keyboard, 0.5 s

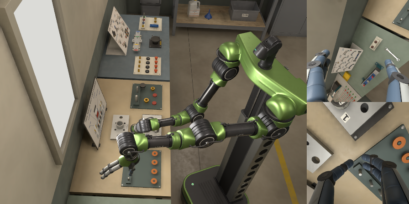R -49 1626 1154, 2 100 2, 80 0 -59, 20, tips 0 -19 145, 12 17 147, -12 18 147. L -119 1209 670, -47 87 -14, 81 49 32, 126, tips 0 75 145, 12 -74 147, -12 -74 147. Base. Camera 2561, 3 73 68, 100 -4 0

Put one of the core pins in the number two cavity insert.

R> a21 f11 s33 j1 index 0 1 0 L> a1 s1
